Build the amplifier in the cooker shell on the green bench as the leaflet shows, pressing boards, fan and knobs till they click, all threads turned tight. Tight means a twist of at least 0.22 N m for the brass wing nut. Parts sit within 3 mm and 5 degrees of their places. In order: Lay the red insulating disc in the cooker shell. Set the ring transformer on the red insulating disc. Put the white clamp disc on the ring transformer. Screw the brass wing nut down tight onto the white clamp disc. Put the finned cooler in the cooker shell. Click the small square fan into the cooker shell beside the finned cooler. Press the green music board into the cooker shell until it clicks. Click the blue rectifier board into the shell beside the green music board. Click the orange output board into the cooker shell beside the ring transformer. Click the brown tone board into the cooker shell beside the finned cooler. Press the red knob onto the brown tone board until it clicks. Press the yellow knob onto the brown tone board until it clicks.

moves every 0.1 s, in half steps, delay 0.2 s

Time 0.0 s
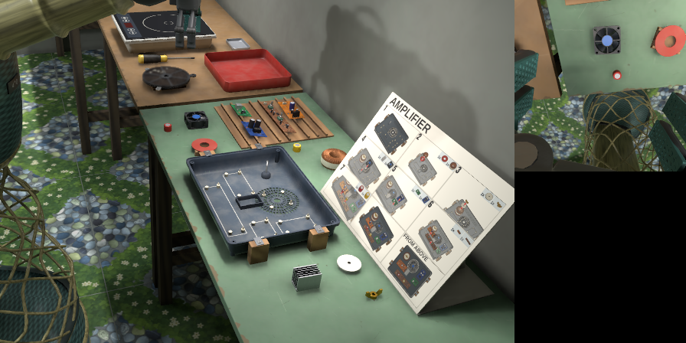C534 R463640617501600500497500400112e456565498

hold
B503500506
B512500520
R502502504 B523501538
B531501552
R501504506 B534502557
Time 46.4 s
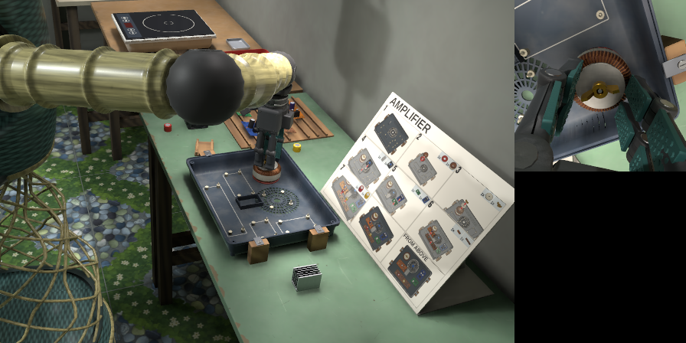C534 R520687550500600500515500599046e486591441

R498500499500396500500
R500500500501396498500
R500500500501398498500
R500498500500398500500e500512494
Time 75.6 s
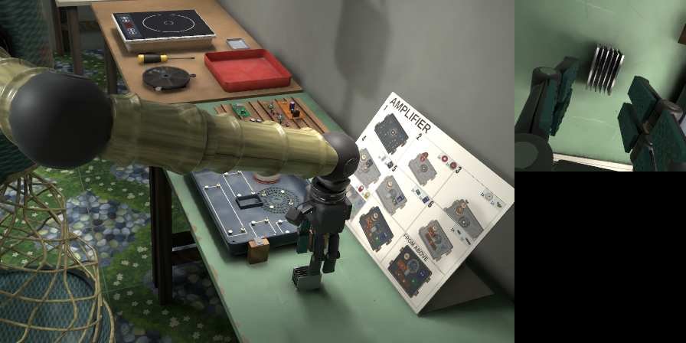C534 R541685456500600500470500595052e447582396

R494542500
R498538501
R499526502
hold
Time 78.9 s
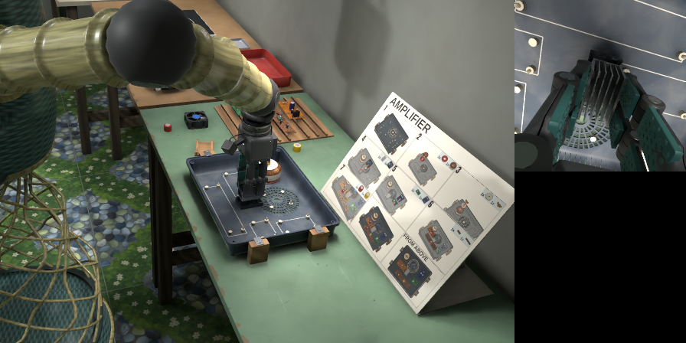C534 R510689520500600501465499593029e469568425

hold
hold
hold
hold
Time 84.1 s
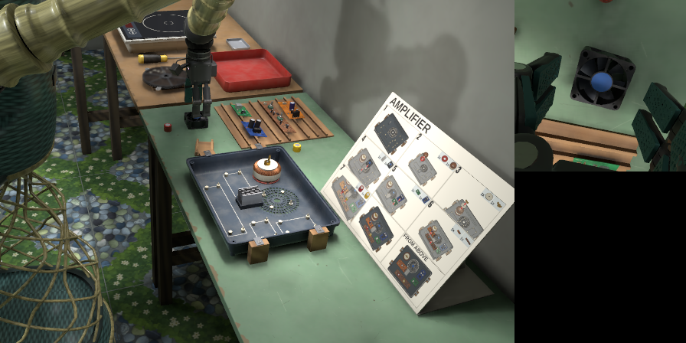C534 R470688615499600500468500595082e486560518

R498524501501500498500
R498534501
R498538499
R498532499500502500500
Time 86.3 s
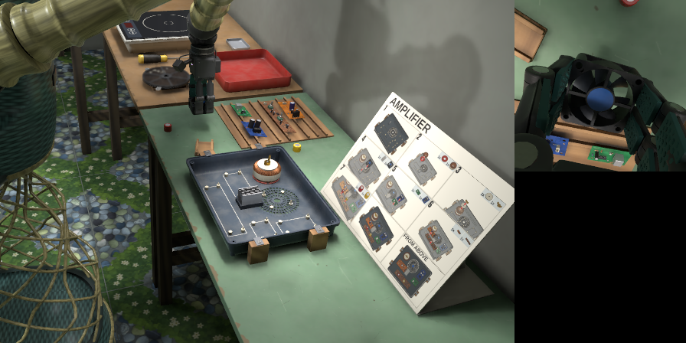C534 R476680604500600501468499595059e485555501

R565500400
R565500400498498499500
R565500398500498500500
R565500398500498500500e487520395
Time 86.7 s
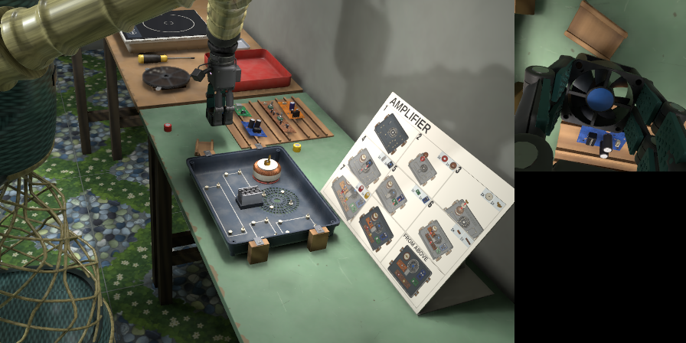C534 R490679582500600500467500594059e484556477

R565498398e484520400
R565500398498498499500
R565498400
R565500400498498499500
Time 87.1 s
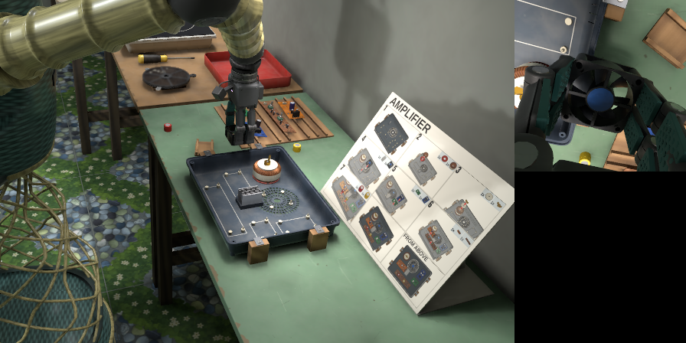C534 R507679556500600501465499594059e481561455

R565504400
R562512403498498499500
R553530419
R540550438
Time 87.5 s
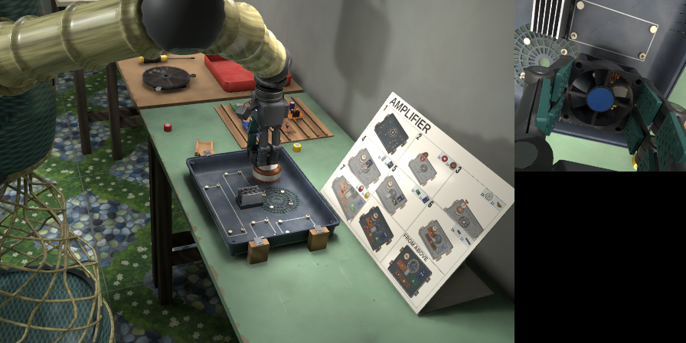C534 R519679536499600500464500593059e475566438

R524554467
R509544490
R500524500
hold
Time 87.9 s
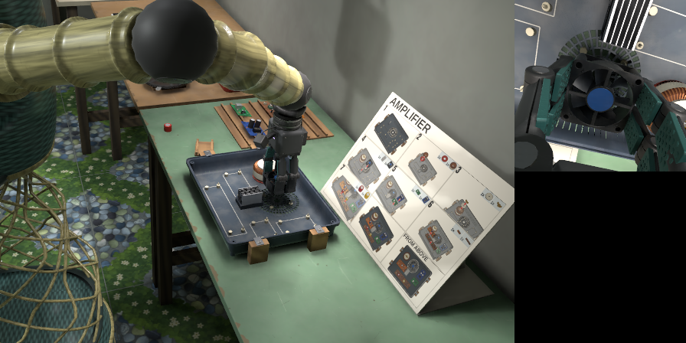C534 R527690525499600500464500593059e476572434

hold
hold
R499500502
hold
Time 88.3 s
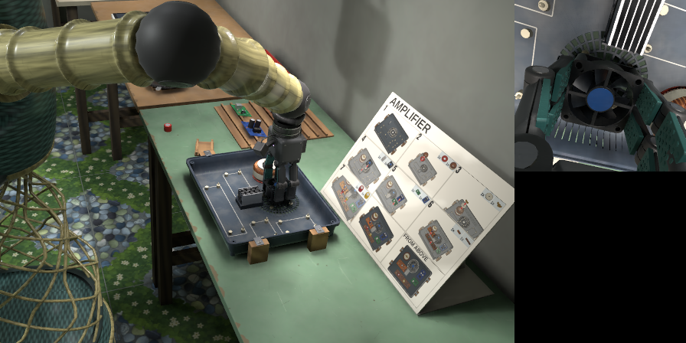C534 R526691525500600499464500593059e476572434

hold
R499498502
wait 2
R500502500
R500504500502498499500
R500508500
R500512500
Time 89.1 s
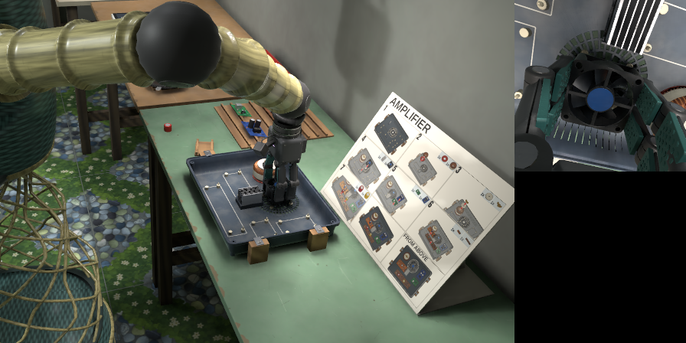C534 R527692525500600500463500593059e476572434

R499514502
R499512502
R499512502500500500500
R500510500
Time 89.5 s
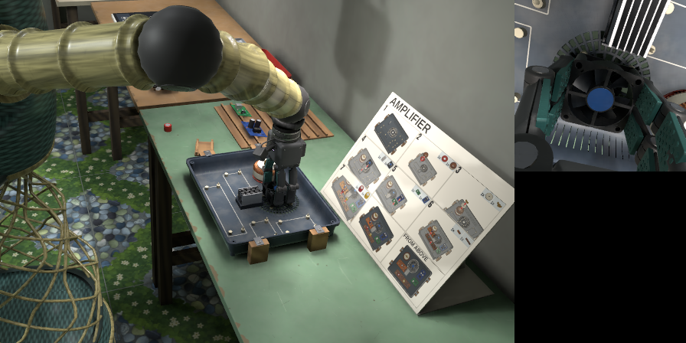C534 R526695525500600500463500593059e477574435

R500506500
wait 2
R500510500
R500516500
R500520500
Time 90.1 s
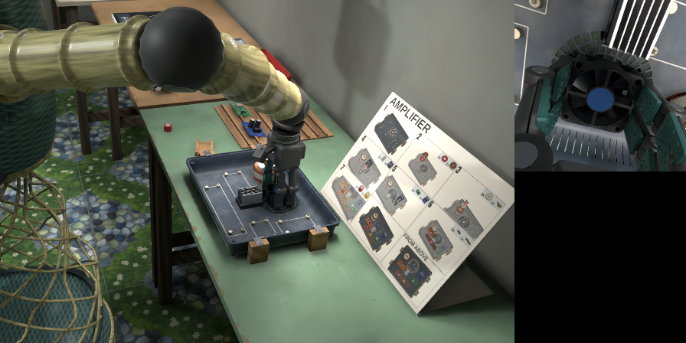C534 R526695525500600500463500593059e478574435

R500526500
hold
hold
R500520500
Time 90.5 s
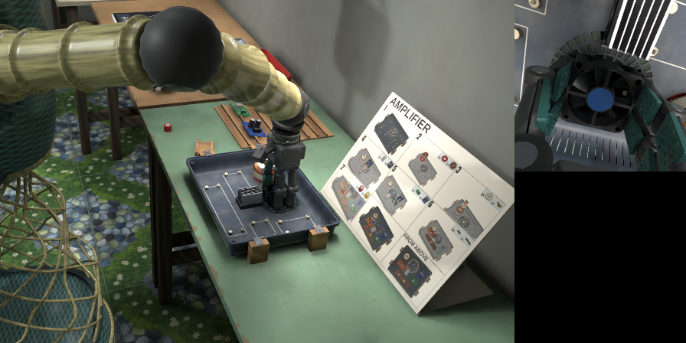C534 R526696525500600500463500593059e478574436

R500516500
R500510500
R500506500
R500502500
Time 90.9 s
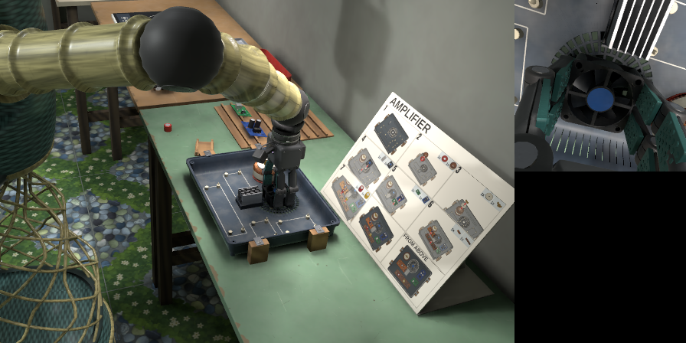C534 R526696525500600500463500593059e478574435

R500496500
hold
hold
R499498502500500500510
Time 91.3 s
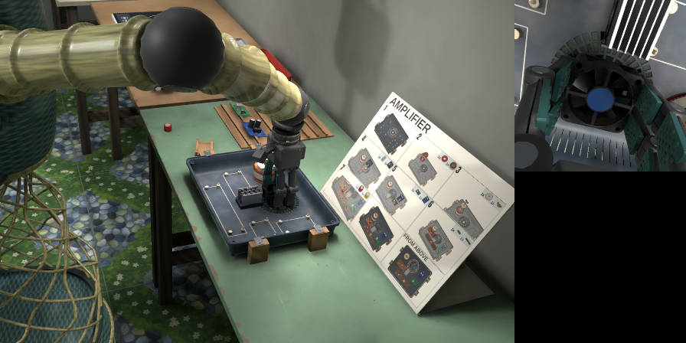C534 R526696525500600500463500593059e478574435

hold
R499500502
hold
hold
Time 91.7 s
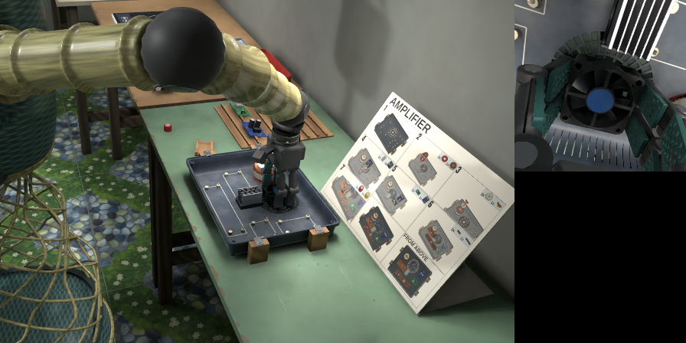C534 R527696525500600500463500593069e478574436

hold
hold
hold
hold
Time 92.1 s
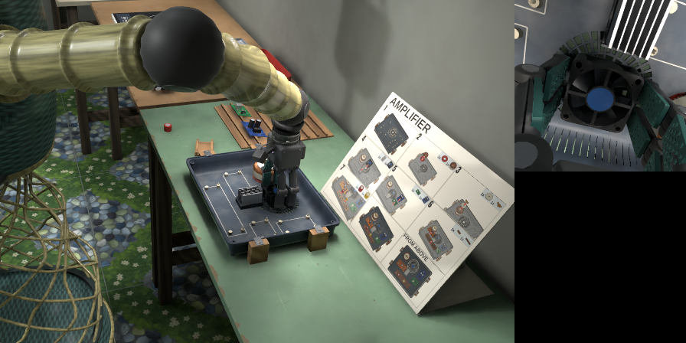C534 R526696525500600500463500593069e478574435

R500476500
R499452504500498500500
R494432523500492500500
R487430548500484500500
R482452580500474500500e515482544
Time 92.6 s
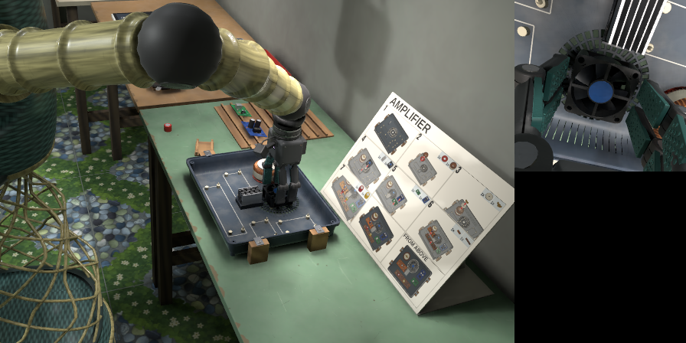C534 R526687527500600500461500592069e476570435

R477480606500464500495
R474496617500456500500
R474500619500452500500
R474498619500448500500
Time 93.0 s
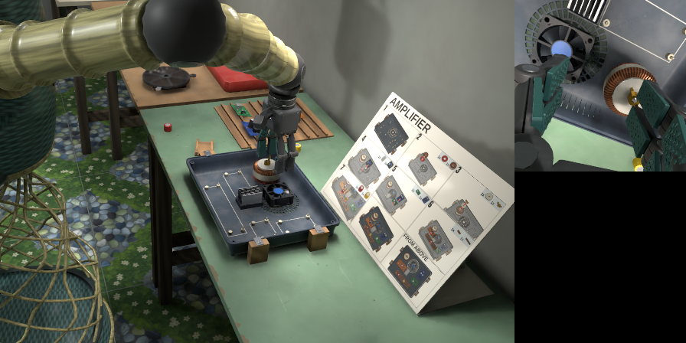C534 R522680548500600500439500579064e481567449

R472500619502446501500
R474500617502444501500
R474500617502444501500
R474500619502444499500
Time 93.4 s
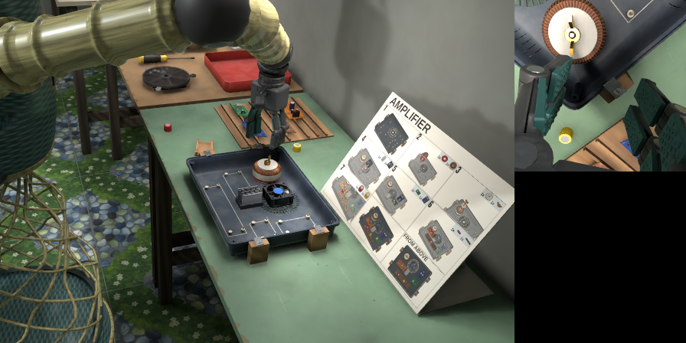C534 R516680571499600500415500553064e489569470

R474502617502444499500
R474500617500446500500
R474500617500448500500
R474500619502452499500
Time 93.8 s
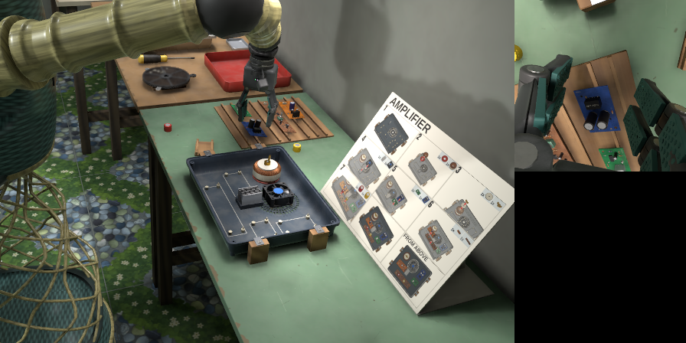C534 R511680597499600500401499513064e493573492

R474500617502454499500
R475506605502462501500
R480516590502470501500
R488526559501480498500
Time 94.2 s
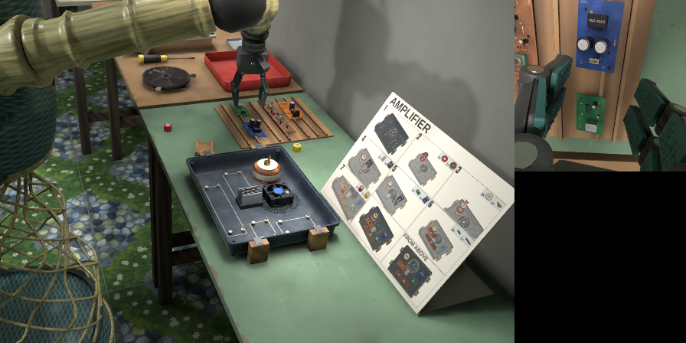C534 R505680622499600499403499476064e494579513

R495532528501490498500
R498522506
hold
hold
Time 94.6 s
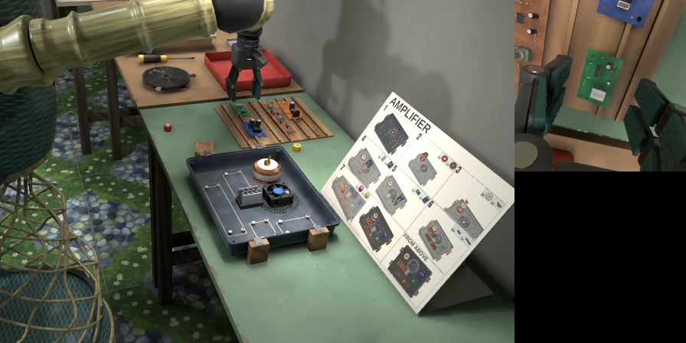C534 R503686633499600499407499464064e493584522

hold
hold
R500500500
R500500500
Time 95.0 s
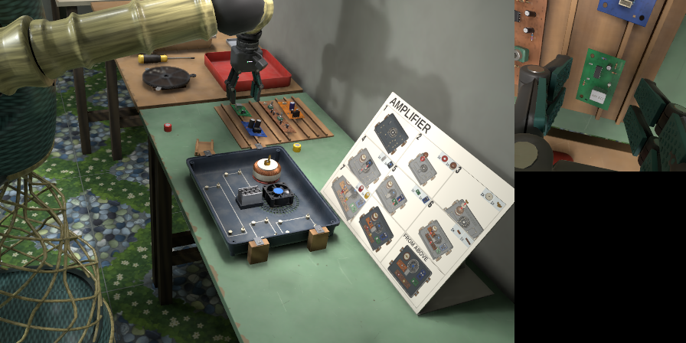C534 R503686633500600500407500464064e493584522

R501500498
hold
hold
hold
R499500502499516502496
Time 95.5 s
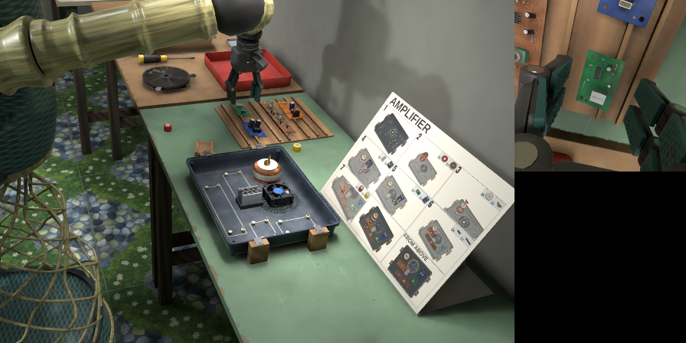C534 R503686633500600500407500464064e494584521

R498500501498534506500
R498500501496544505500
R498500501495548505500
R499500502494554507500
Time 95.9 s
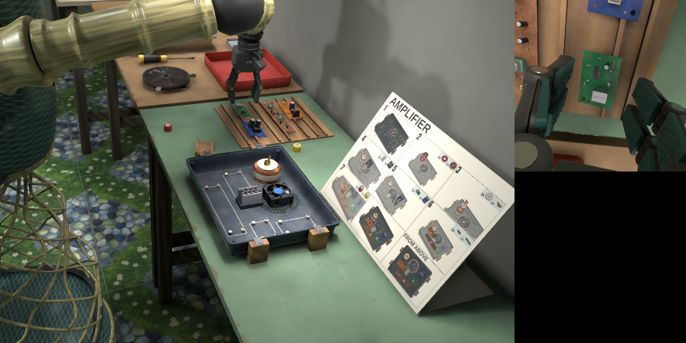C534 R503687633497600499401496485060e493584522

R500500500494558507500
R498500499492560506500
R498500499490560506500
R498500501490562506500
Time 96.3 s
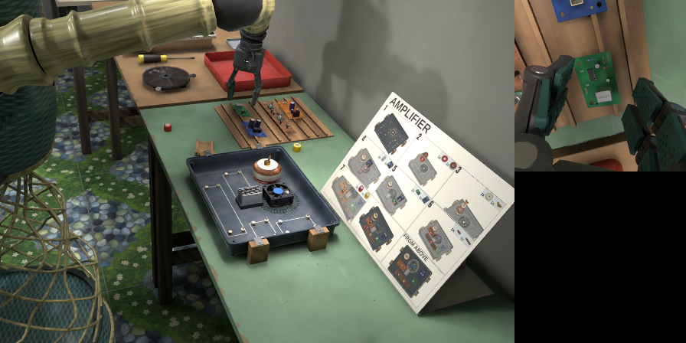C534 R502687633490599496406492533060e492583525

R498500501488560505500
R500500500488560505500
R500500500486560505500
R498500501486560505500
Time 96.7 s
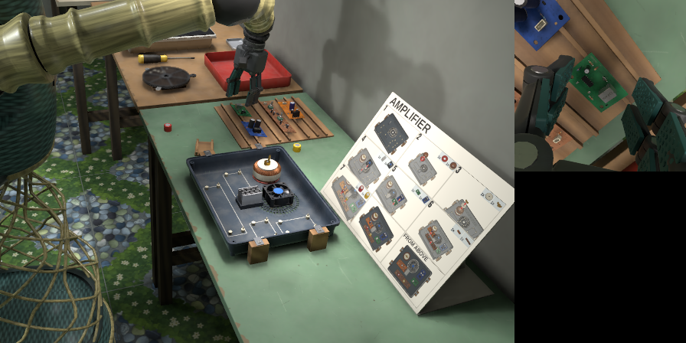C534 R502687633485599494427493568060e491581528

R496504501487556503500
R494520498489540501500
R490536497494520500500
R490540497498508501500
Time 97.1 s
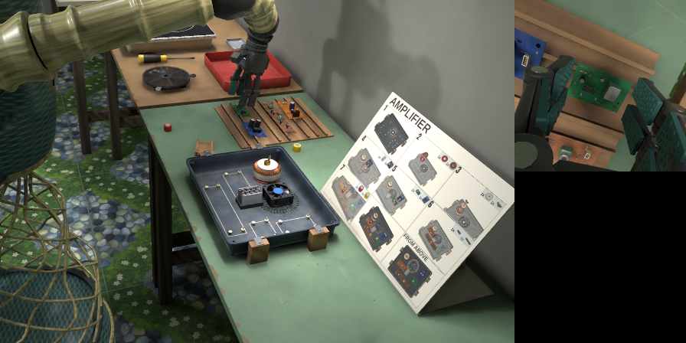C534 R501688633480598492460499591060e490580532

R492530498500502500500
R496514499
R498504501500500500481
hold
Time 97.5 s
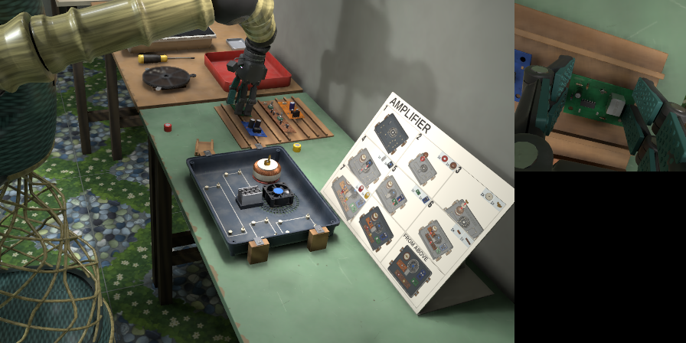C534 R500695633479598492463500593060e490583533

R500500500
hold
hold
hold
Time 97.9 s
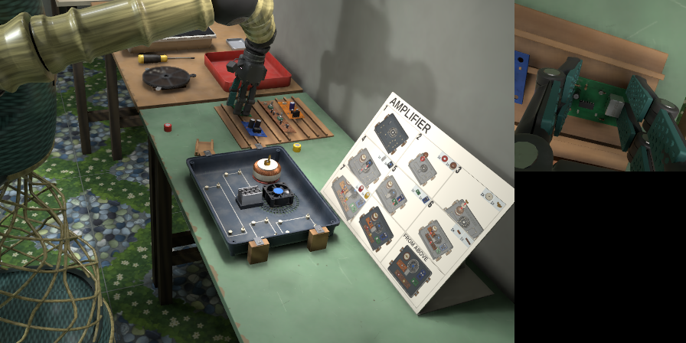C534 R500695633479597492463500593047e490583533

R500476500
R500450492e494462486
R503432468501500498500
R506430439
R511448408502500499500
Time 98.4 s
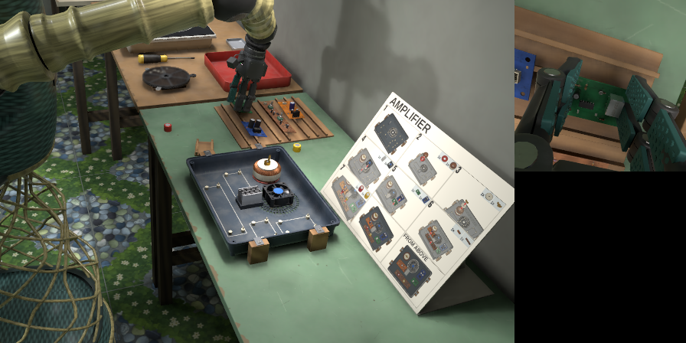C534 R500688631480598492463500593047e489576529

R513474383501500496500
R513492375501500496500
R513498375501500496500
R513500375501500496500
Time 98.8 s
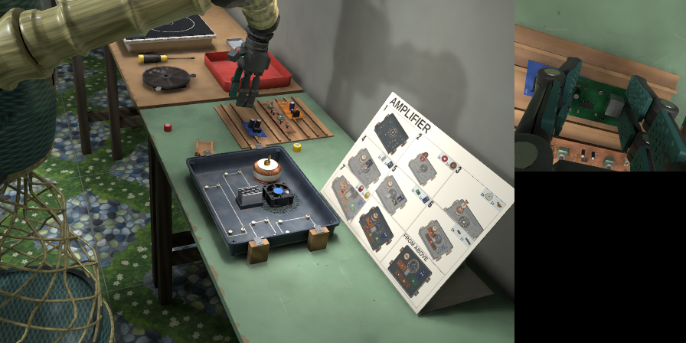C534 R502679610483598493463500593047e490566506

R514500373501500496500
R514500373502500494500
R511500375502500494500
R513498377502500494500
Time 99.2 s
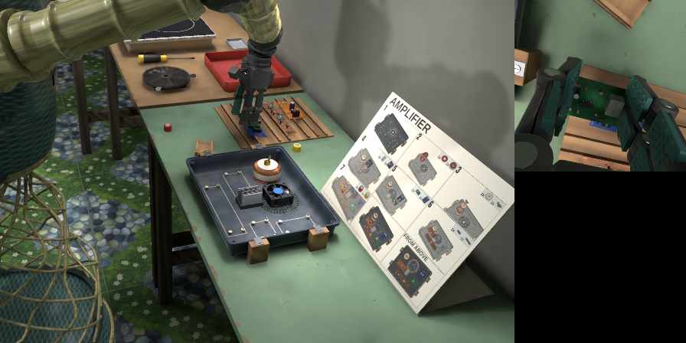C534 R506679579487599496463499593047e487561481

R513500375500500494500
R513500375500500494500
R513500375502500494500
R513498377502500494500
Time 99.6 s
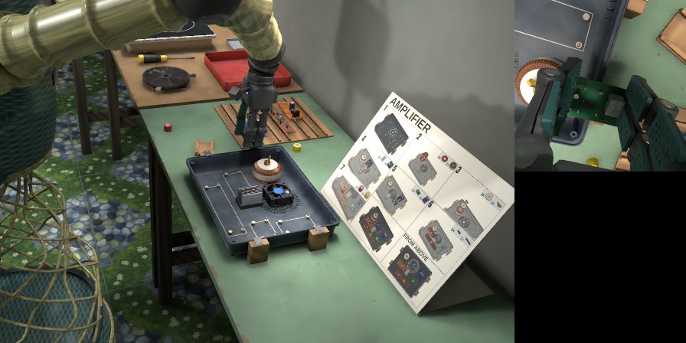C534 R508679555491600497463500593047e480559456

R513498377501500496500
R515500378499500496500
R515500376500500494500
R515502376502500494500
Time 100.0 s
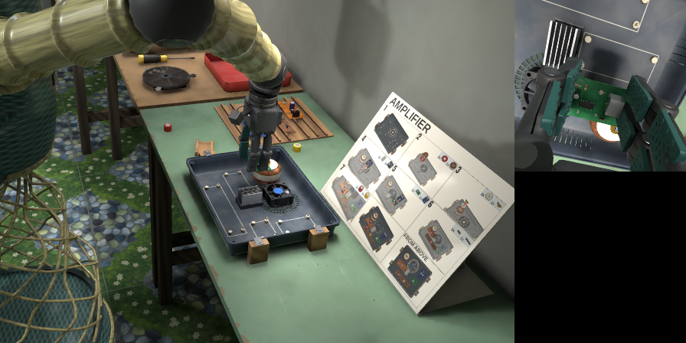C534 R511679525495600499463499593047e469561431

R512510379501500496500
R511530397499500496500
R511550422
R508554457
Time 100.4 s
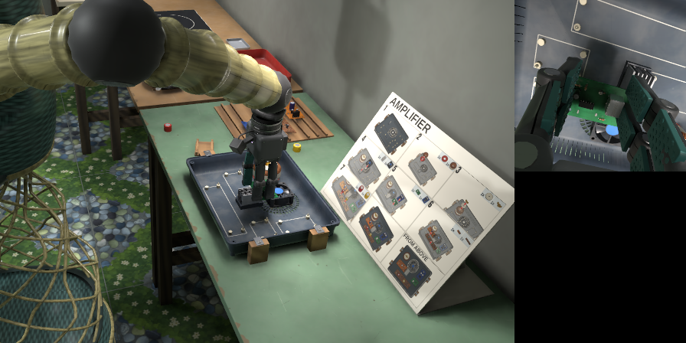C534 R514681501499600501463499593047e456567410

R503546482
R501526498501500498500
hold
hold
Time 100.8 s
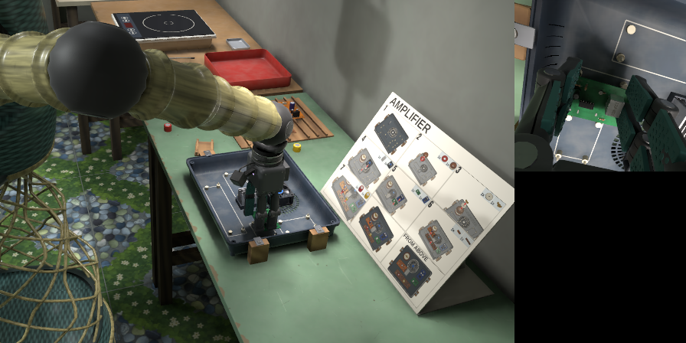C534 R515692493499600500463500593047e456572408

R500498500
hold
hold
R499498502
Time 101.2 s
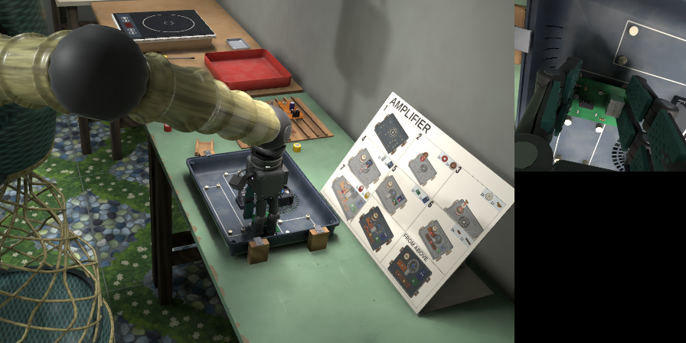C534 R515692493500600501463499593047e456572408

hold
R499498502
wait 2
R500502500498502499500
R502504501
R502506501499502502500
R500508500
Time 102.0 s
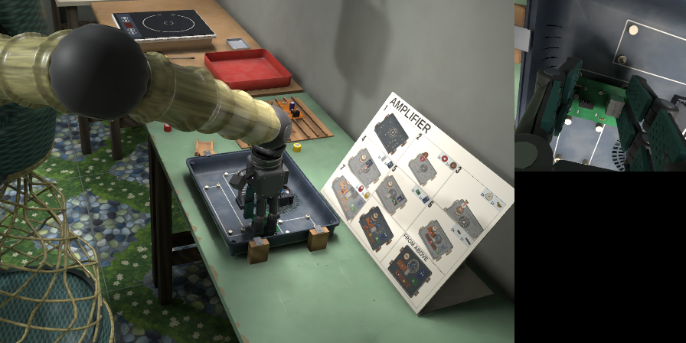C534 R515692493500600500464500593047e456572408

R500510500
R499510502
R499510502
R499510502
